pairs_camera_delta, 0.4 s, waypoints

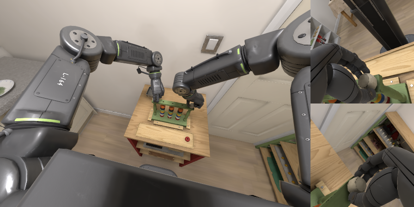R 201 8 560, 0 58 81, 100 -6 4, 24, tips 13 20 104, 20 56 106, 5 57 105, -9 34 55, -18 33 50. L -2 -30 588, 0 58 81, -21 -80 57, 23, tips 13 -21 105, 20 -57 106, 5 -57 106, -8 -34 55, -18 -33 50. Base. Head 12 54. Camera 1468, 0 -58 -81

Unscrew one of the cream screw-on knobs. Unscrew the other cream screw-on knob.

R: position x=+0 y=+0 z=+1 rotation rx=-0.1 ry=-13.0 rz=-18.0 grip=-17 thumb thumb_x=+1 thumb_y=+12 thumb_z=-3 index index_x=-1 index_y=-7 index_z=-2 middle middle_x=+0 middle_y=-5 middle_z=-1 ring ring_x=+0 ring_y=+0 ring_z=-3 little little_x=+1 little_y=+0 little_z=-2 | L: position x=-1 y=+1 z=+1 rotation rx=-0.1 ry=-12.9 rz=-17.8 grip=-17 thumb thumb_x=+1 thumb_y=-16 thumb_z=-4 index index_x=-1 index_y=+11 index_z=-2 middle middle_x=-1 middle_y=+8 middle_z=-3 ring ring_x=+0 ring_y=+0 ring_z=-3 little little_x=+1 little_y=-1 little_z=-3 | base forward=+0 left=+0 turn_left=+0.0
